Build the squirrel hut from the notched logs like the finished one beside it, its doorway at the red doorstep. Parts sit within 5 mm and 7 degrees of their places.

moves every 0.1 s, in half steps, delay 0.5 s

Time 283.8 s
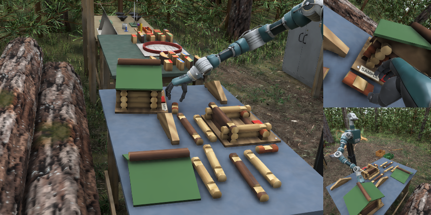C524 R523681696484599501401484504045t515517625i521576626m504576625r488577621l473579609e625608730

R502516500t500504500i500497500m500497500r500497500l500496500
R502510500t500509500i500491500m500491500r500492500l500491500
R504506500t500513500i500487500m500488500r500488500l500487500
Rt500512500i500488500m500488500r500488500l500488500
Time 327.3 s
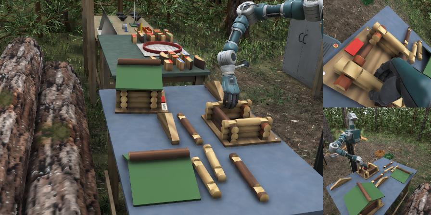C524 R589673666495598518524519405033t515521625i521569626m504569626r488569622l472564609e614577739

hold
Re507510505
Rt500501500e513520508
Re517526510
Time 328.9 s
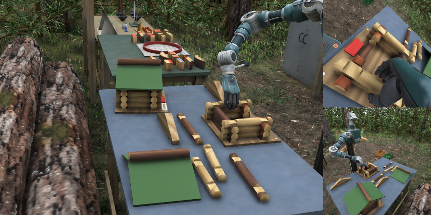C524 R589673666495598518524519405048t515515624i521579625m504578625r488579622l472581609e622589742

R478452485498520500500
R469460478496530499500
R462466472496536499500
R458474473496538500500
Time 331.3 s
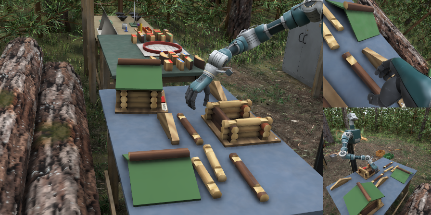C524 R546666637503600502413503451049t515515624i521579625m504578625r488579622l472581609e615606717

R498528498500504502500
hold
R504498500
hold
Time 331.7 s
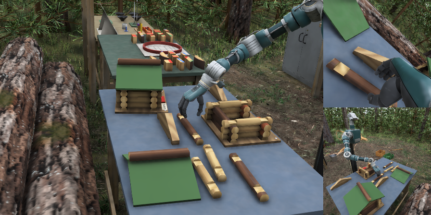C524 R539676632500600501404500472049t515515624i521579625m504578625r488579622l472581609e614612704

R504500500
R504516500
R504532500
R504536498
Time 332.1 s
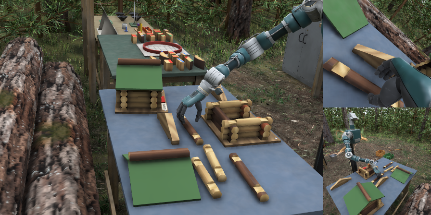C524 R538682632500600501403500475049t515515624i521579625m504578625r488579622l472581609e615614699

R502532500
R502526500
R504518500t500503500i500497500m500497500r500497500l500495500
R504510500500500500500t500509500i500492500m500492500r500492500l500490500
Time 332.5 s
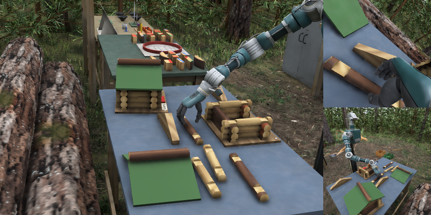C524 R538684632500600501403500475049t515515624i521579625m504578625r488579622l472581609e616615699

R504506500t500512500i500488500m500488500r500488500l500486500
R502502500t500511500i500488500m500488500r500488500l500487500
Rt500509500i500489500m500490500r500490500l500494500
Rt501503499i500500499m500500499r500499500
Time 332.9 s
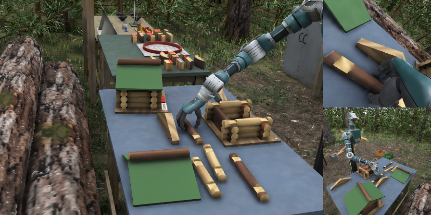C524 R538691632500600501403500474049t515515624i521578625m504578625r488579622l472581609e617617696

Rt501513497i500498499m500500499r500498499
Rt502522494i500494497m500499498r500497499
Rt501521494i500491497m500496498r500497499
R504494500t501521494i500488497m501493498l500499500
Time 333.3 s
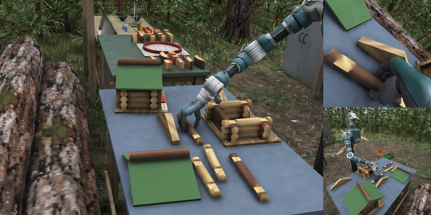C524 R538692632500600501403500474030t515523625i521567626m504568626r488568622l472566609e617617695

R506474499r500496499l500498500
R508450501
R518428502i499488497m500493498
R533414504t500521494r501496499e492478549
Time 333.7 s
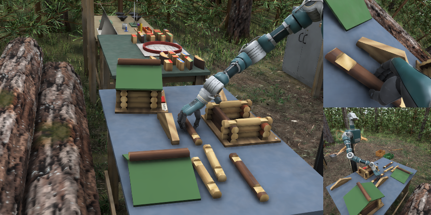C524 R538692632500600501403500474029t516525624i521568625m504568625r487568622l472566609e617617695

R549408508e495476559
R566412510e502480560
R580422512
R591432515
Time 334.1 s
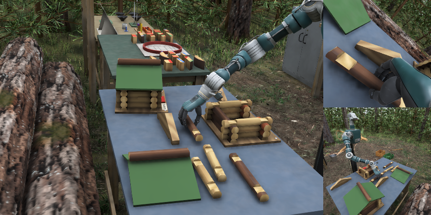C524 R539685632500600501403500475028t516525624i521568625m504568625r487567622l472564609e617616698

R597444516500502498500
R601454516
R605464517502502500500t499521494
R609470519e519490542
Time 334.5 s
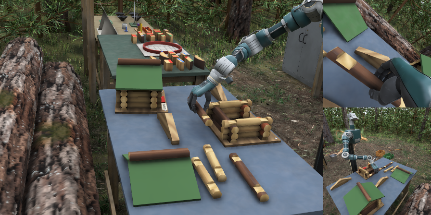C524 R550667634499600500403499475028t516525624i521568625m504568625r488567622l472564609e617612710

R611480518
R611490518
R609502519
R607512517500502498500
